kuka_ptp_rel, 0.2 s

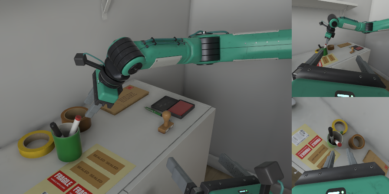R joints 78 26 -68 72 42 -89 30, 823 -231 173, 51 -26 -82, 6 -94 34, 38. L joints 37 39 -33 109 108 -43 120, 599 81 225, 27 -96 -7, -94 -24 -23, 110. Torso joints 579. Camera 753 445 582, -12 -86 -49, -99 13 1

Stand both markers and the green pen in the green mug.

R: PTP_REL {A1 0.19, A2 3.19, A3 -1.10, A4 5.09, A5 1.70, A6 -2.22, A7 -6.22}
